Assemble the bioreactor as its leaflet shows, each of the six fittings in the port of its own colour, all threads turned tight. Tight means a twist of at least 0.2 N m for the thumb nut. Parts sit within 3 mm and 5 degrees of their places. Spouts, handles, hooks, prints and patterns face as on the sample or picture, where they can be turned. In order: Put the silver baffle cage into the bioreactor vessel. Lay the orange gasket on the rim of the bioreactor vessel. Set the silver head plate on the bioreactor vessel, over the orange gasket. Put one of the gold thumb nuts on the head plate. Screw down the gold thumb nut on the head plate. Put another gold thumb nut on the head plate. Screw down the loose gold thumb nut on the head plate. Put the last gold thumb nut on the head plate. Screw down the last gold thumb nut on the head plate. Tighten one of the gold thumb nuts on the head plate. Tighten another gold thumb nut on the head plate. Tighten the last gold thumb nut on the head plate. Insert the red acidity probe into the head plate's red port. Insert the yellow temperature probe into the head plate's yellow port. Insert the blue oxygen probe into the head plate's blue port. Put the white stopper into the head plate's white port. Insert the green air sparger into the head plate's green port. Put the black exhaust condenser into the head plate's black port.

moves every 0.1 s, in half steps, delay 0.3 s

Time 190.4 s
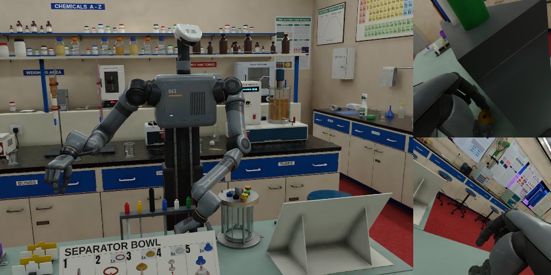C511 R365607561491594467479465409019t517522623i526571625m506543575r487540567e372580688 L477677588499599512600500510009t516471623i525436625m506456567r487460559e536591653

L502416501m500499498r500499499e545498508
L502402501e549492504
L500398500502500501500
L500398500
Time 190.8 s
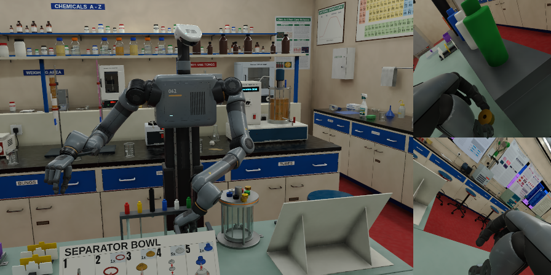C511 R365607561491594467479465409019t517522623i526571625m506543575r487540567e372580688 L477664588499599511600500510009t516472623i525436625m506456564r487459557e543592655

L500398500
L500398500
L500398500
L500398500
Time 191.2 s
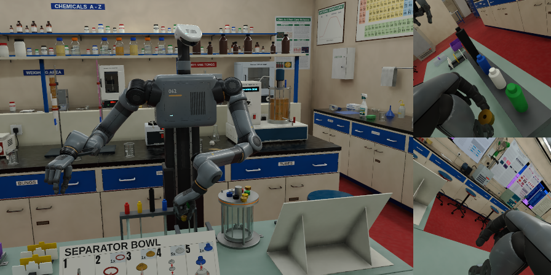C511 R365607561491594467479465409019t517522623i526571625m506543575r487540567e372580688 L477642588499599511600500510009t516472623i525436625m506455564r487458557e551590655

L500398500
L500404500
L500410500
L500430500
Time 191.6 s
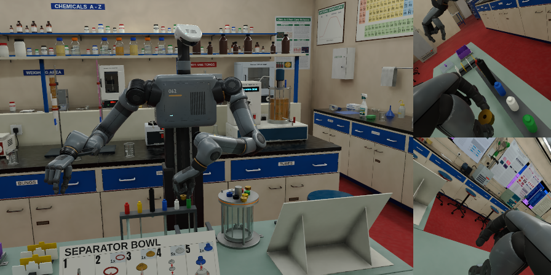C511 R365607561491594467479465409019t517522623i526571625m506543575r487540567e372580688 L477620588499599512600500510009t516472623i525436625m506455564r487458557e554586652

L500452500
L500476500
hold
hold
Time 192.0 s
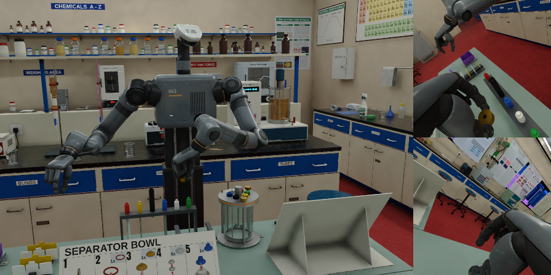C511 R365607561491594467479465409019t517522623i526571625m506543575r487540567e372580688 L477604588499599512600500510009t516472623i525436625m506455564r487458557e555583648

L500500500
B499500501
B495500508
B488500522
R502498501 B480499539
B472499553
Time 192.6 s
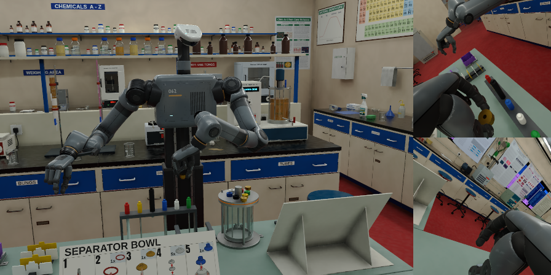C511 R365607561491594467479466408019t517522623i526571625m506543575r487540567e372580688 L477604588499599512600500510009t516472623i525436625m506455564r487458557e555583648

R505494507 L504496508 B465498562
R503496505 L503498505 B461498568
B459497572
B460497572
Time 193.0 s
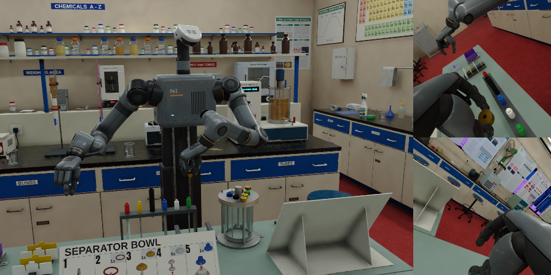C511 R380608557495594466490466407019t517522623i526571625m506543575r487540567e372580685 L487604599497599512598500522009t516472623i525436625m506455564r487458557e558583672

B462497567
B466498558
B472499547
R498502499 L498500499 B480499534
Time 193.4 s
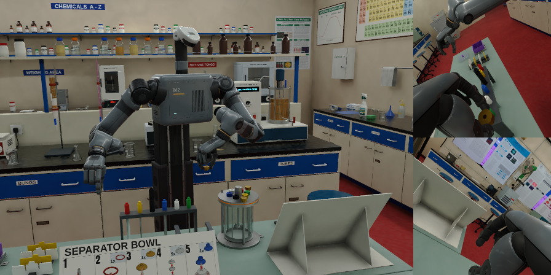C511 R407607558503594465511465407019t517522623i526571625m506543575r487540567e372581680 L503604622495599511591500542009t516472623i525436625m506455564r487458557e557583707

R497502497 L498500496 B488499521
hold
R499504494 L501502493
hold
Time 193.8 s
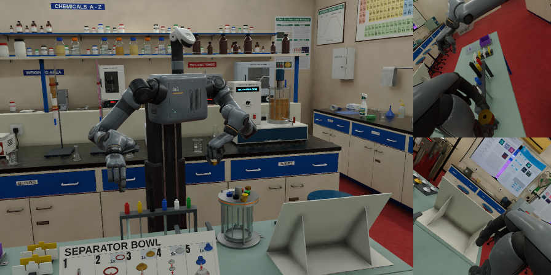C511 R423607562507594466523465409019t517522623i526571625m506543575r487540567e372581678 L509603637494599510584500554009t516472623i525436625m506455564r487458557e552583726

hold
hold
hold
hold
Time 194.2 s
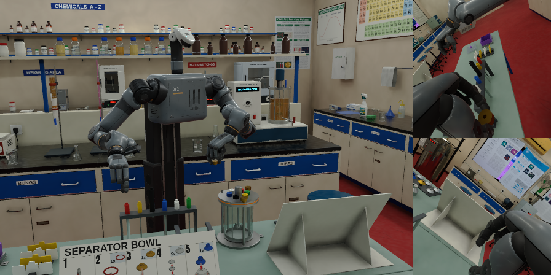C511 R423608561507594466523466409019t517522623i526571625m506543575r487540567e371580678 L510604637493599510584500554009t516472623i525436625m506455564r487458557e552583725

L500500500t505487497r500499500
hold
hold
L503492490500496500500
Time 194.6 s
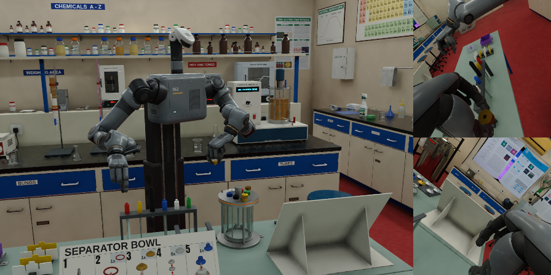C511 R423607561507594466523465409019t517522623i526571625m506543575r487540567e371580678 L510604637494599510584500554009t516472623i525436625m506455564r487458557e552583725

L509488476500490500500t502486496
L515502460500480500500
L519522446500474500500
L521540440500468500500
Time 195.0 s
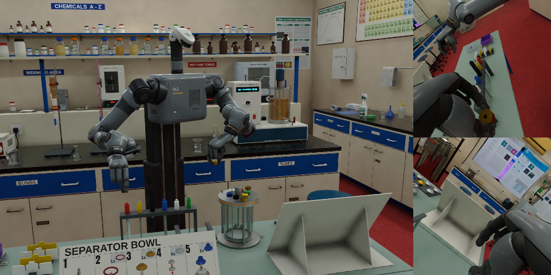C511 R423607561507594466523465409019t517522623i526571625m506543575r487540567e371580678 L510603636493599510583500556010t519472624i525436625m506455564r486457557e552582724

L521548440500466500500
L520558444498468499500
L517564451498472499500
L510558469498482499500t502487497
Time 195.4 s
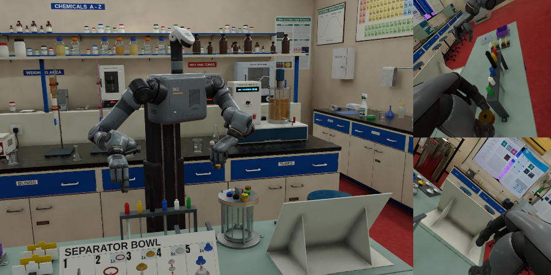C511 R423608561507594466523465409019t517522623i526571625m506543575r487540567e371580678 L514608624491599509570500572009t518472623i525436625m506455564r486457557e549582720

L505546488498492499500
L501524498
L500508500
hold
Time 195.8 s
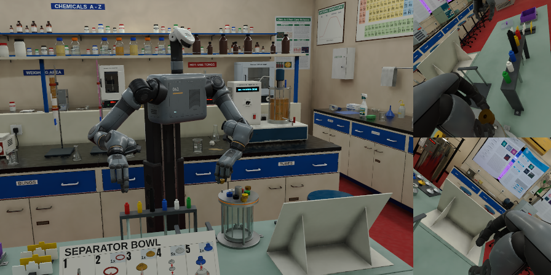C511 R423608561507594466523465409019t517522623i526571625m506543575r487540567e371580678 L517621615490599508557499582009t517472623i525436625m506455564r486457557e545583718

hold
hold
L502504501
L500508503
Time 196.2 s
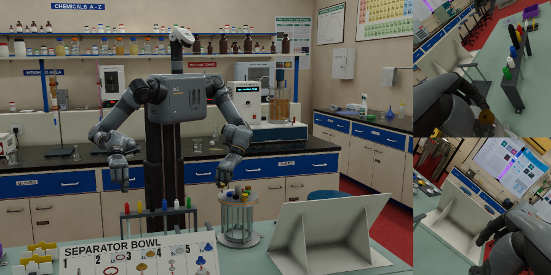C511 R423607561507594466523465409019t517522623i526571625m506543575r487540567e371580678 L517623615490599507557500582009t517472624i525436625m506455564r486457557e545584718

L499510502
L499510502
L499512502
L500512500
L500510500
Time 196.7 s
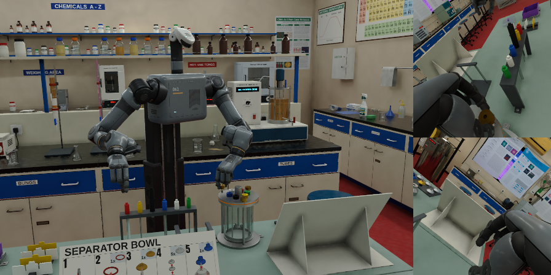C511 R423607561507594466523465409019t517522623i526571625m506543575r487540567e371580678 L517625615490599507557500583009t517472624i525436625m506455564r486457557e545584719

L500510500
hold
hold
L500500500
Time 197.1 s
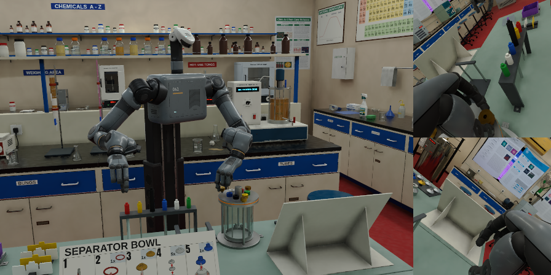C511 R423607561507594466523465409019t517522623i526571625m506543575r487540567e371580678 L517627615490599507557500582009t517472624i525436625m506455564r486457557e544584719

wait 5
L499500502t501493498i499507498
Lt500499500i500500501
Lt500501500i500499500
Lt500502500i500499500
Li500498499
Lt500503500i500497500
Lt501504500i501495500m500501504r500501504
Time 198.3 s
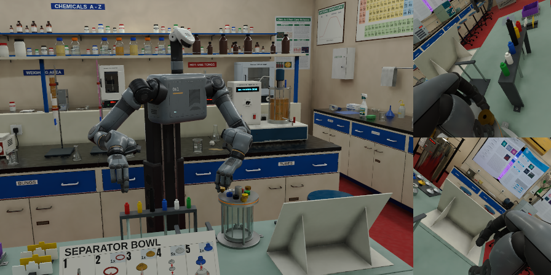C511 R423607561507594466523465409019t517522623i526571625m506543575r487540567e371580678 L517627615490599507557500582013t516474624i525434625m506455564r486457557e544585719

Li500497500m500501507r500501505
Lm500501507r500501505
Lm500500506r500501505
Lm500500504r500501505
Lm500500503r500501504
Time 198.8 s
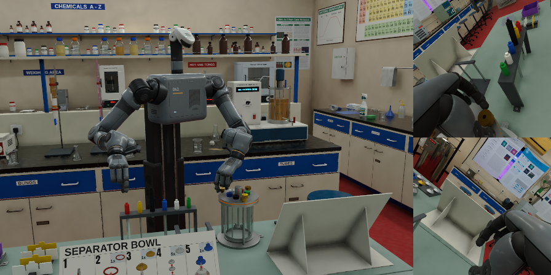C511 R423607561507594466523465409019t517522623i526571625m506543575r487540567e371580678 L517627615490599507557500582018t517478624i526430625m506456569r487458561e544585719

hold
hold
L500500500497500497500
L500502500494500492500
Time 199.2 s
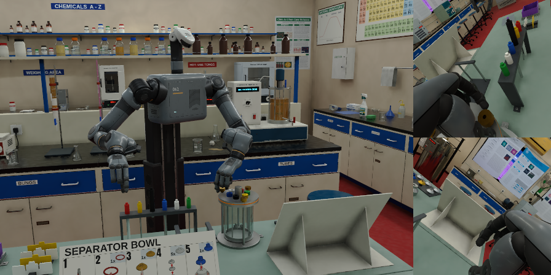C511 R423607561507594466523465409019t517522623i526571625m506543575r487540567e371580678 L517627615490599507557500582018t517478624i526430625m506457574r487459566e544585719

L499502502492500488500
L497500500490500487500
L499500502493500489500
hold
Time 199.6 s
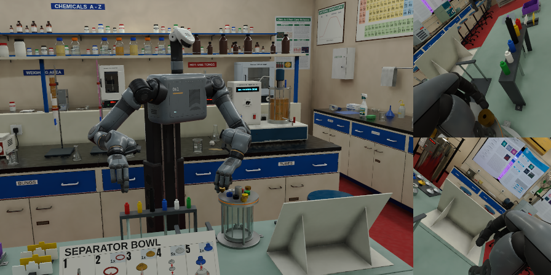C511 R423607561507594466523465409019t517522623i526571625m506543575r487540567e371580678 L517628615495600503557500582018t517478624i526430625m506457574r487460566e544585720

L500500500
hold
hold
L514500514i500499500
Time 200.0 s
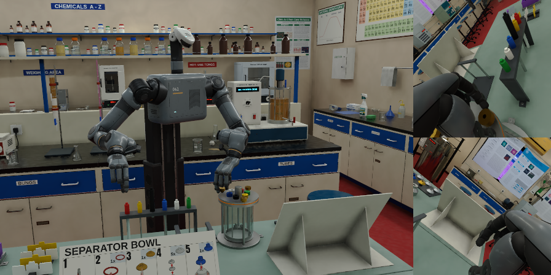C511 R423607561507594466523465409019t517522623i526571625m506543575r487540567e371580678 L517628615500600500557500582018t517478624i526430625m506457574r487460566e544586721

L524500527
L508500535
L483502530i499506499
L460502498i499510499
L452500458i499508499e487486453
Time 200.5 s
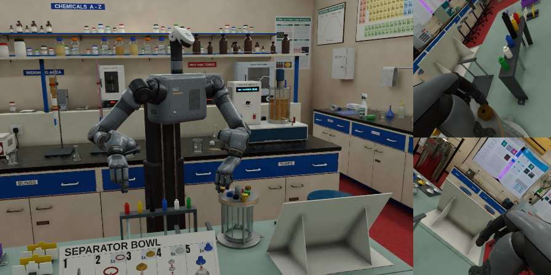C511 R423608561508594466523466409019t517522623i526571625m506543575r487540567e371580678 L519627618500600500557501582022t517478624i526422626m506457574r487460566e546587726

L486498435i500502500e505464437
L537500440i500499500e515462450
L566498482t496495499e527480496
L564500529t495486499
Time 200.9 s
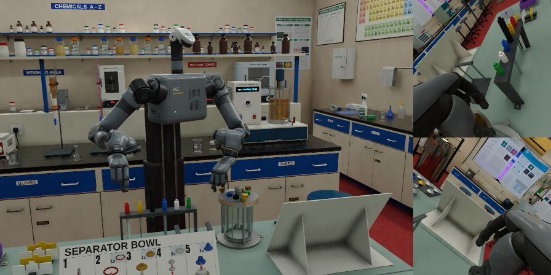C511 R423607562507594466523465409019t517522623i526571625m506543575r487540567e371580678 L512628617500600500557500582018t517478624i526431625m506457574r487460566e544587722

L517502561t497493499
L466500560
L431502521t499500500
L436500474t501502501i499511499
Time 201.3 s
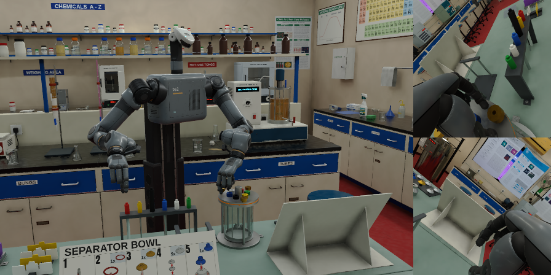C511 R423608561507594466523466409019t517522623i526571625m506543575r487540567e371580678 L523628615500600500556500583018t518478623i526430625m506456574r487460566e550584723

L485498439500500500500t501502500
L540502439i500501500e505468450
L569502482t497495499i500499500e529478496
L565498528t495487499
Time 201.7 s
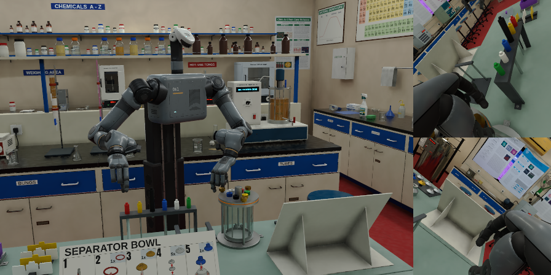C511 R423607562508594466523465409019t517522623i526571625m506543575r487540567e371580678 L511627615500600500556500583019t517479624i526430625m506456574r487459566e545584719

L516502562t497493499
L465498562t496497500
L431500521t499500500
L439500470i499511499
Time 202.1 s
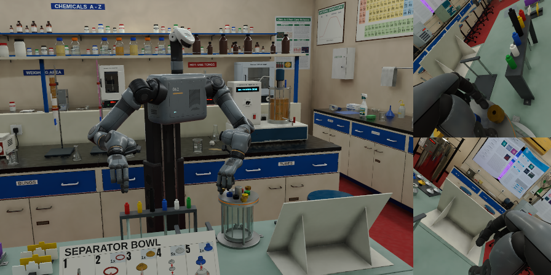C511 R423608561507594466523466409019t517522623i526571625m506543575r487540567e371580678 L523628615500600500556500583018t518478623i526429625m506456574r487460566e551583723

L485498439t501502500i500504499
L538502441i500501500
L569500482i500499500
L567498526t495487499
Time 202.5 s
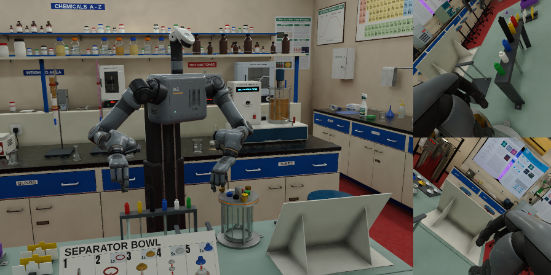C511 R423607562508594466523465409019t517522623i526571625m506543575r487540567e371580678 L512627617500600500556500583017t516477623i526429625m506456574r487459566e547584722

L516504562t498493499
L465498562t497496500
L432500519t499500500
L440500472i499511499
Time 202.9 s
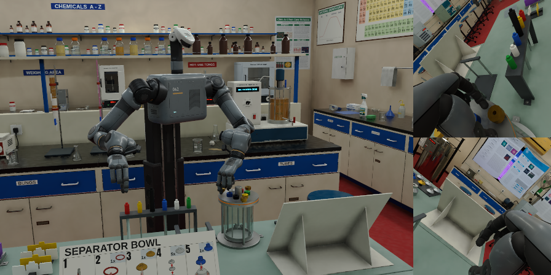C511 R423608561507594466523466409019t517522623i526571625m506543575r487540567e371580678 L523628615500600500556500583019t518478623i526429625m506456574r487459566e551583723

L485498439i500503500
L538502441
L569500482
L565498528t495486499
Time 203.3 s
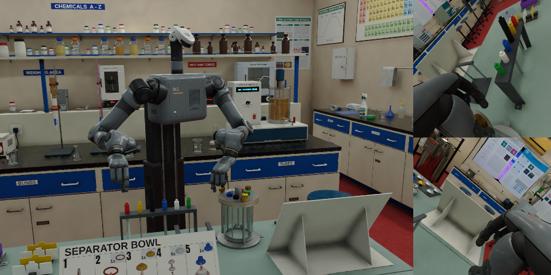C511 R423607562508594466523465409019t517522623i526571625m506543575r487540567e371580678 L511627615500600500556500583019t517478623i526430625m506456574r487459566e546583718

L516504562t498494500
L466500560t497498500
L432500519t499500500
L439500473t500502500i499510499
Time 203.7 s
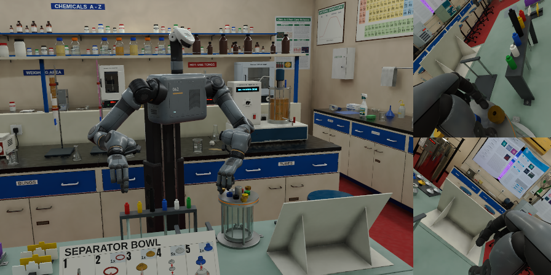C511 R423608561507594466523466409019t517522623i526571625m506543575r487540567e371580678 L522628615500600500556500583017t518477623i526430625m506456574r487459566e551583723

L485498439
L540502439i500501500
L569500482t497495499i500499500
L565498528t495486499
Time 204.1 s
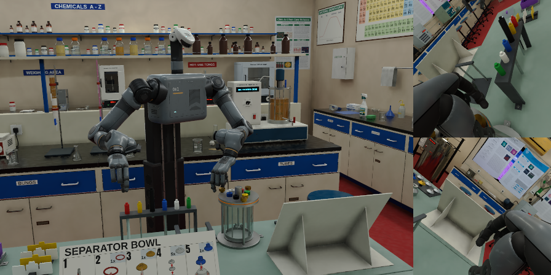C511 R423607562508594466523465409019t517522623i526571625m506543575r487540567e371580678 L511628615500600500556500583019t517478624i526430625m506456574r487459566e546583718

L516502562t498493499
L466498560t496497500
L432500519t499500500
L435502478t500502500i499511499
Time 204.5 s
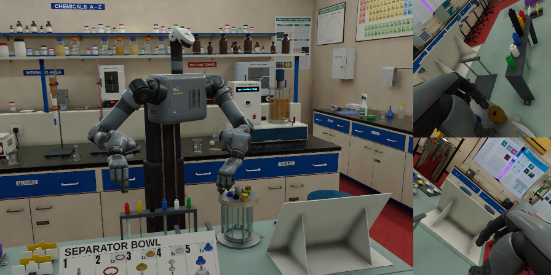C511 R423608561507594466523466409019t517522623i526571625m506543575r487540567e371580678 L523628615500600500556500583018t518477623i526429625m506456574r487459566e551583723

L459500469t501502500i500504499
L487502484i500501500
L501500496i500499500
hold
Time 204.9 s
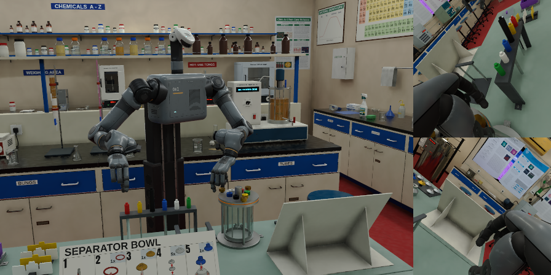C511 R423607562508594466523465409019t517522623i526571625m506543575r487540567e371580678 L510628616500600500556500583017t516477623i526430625m506456574r487459566e546584720

L506498499
L527500473
L552502455t499500500
L574500483t494498500
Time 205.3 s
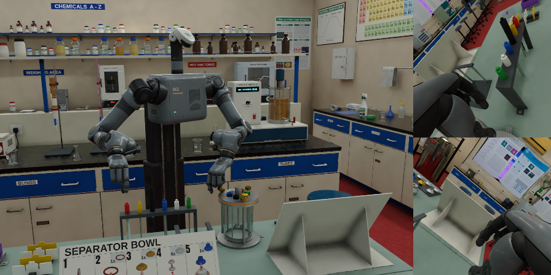C511 R423607561507594466523465409019t517522623i526571625m506543575r487540567e371580678 L510628615500600500556500583018t518478623i526430625m506456574r487459566e546584720

L571500524t489489499
L517504558
L465498559
L429498520t501500500
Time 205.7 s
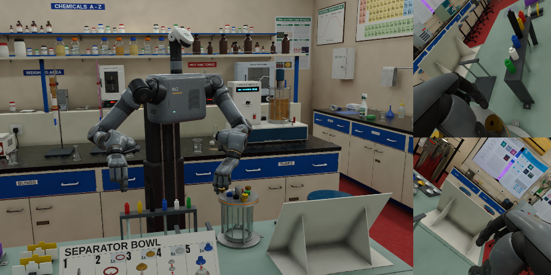C511 R423607561508594466523465409019t517522623i526571625m506543575r487540567e371580678 L520627612500600500556500583021t518481624i526430625m506456574r487459566e550582720

L433500474i499512499
L483498439i500504499
L540502439i500501500
L571500480i500499500
